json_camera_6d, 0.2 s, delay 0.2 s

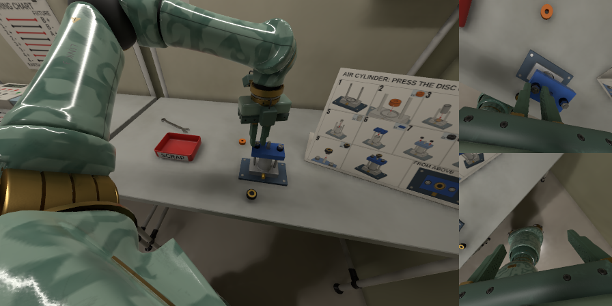R 399 80 110, 0 72 69, 75 46 -48, 110. L 78 -34 423, 0 72 69, 99 -9 10, 18. Base. Head 42 44. Camera 397, 0 -72 -69
{"right": {"position": [0.399, 0.080, 0.110], "rotation": [0.666, -0.514, 0.541, 0.746, 0.461, -0.481], "gripper": 0.110}, "left": {"position": [0.078, -0.034, 0.423], "rotation": [-0.135, -0.687, 0.714, 0.991, -0.093, 0.098], "gripper": 0.018}, "base": [0.000, 0.000, 0.000], "head": [0.729, 0.765]}

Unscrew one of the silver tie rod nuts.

{"right": {"position": [0.399, 0.080, 0.110], "rotation": [0.666, -0.514, 0.541, 0.746, 0.461, -0.481], "gripper": 0.110}, "left": {"position": [0.079, -0.033, 0.422], "rotation": [-0.083, -0.691, 0.718, 0.997, -0.056, 0.061], "gripper": 0.027}, "base": [0.000, 0.000, 0.000], "head": [0.728, 0.764]}
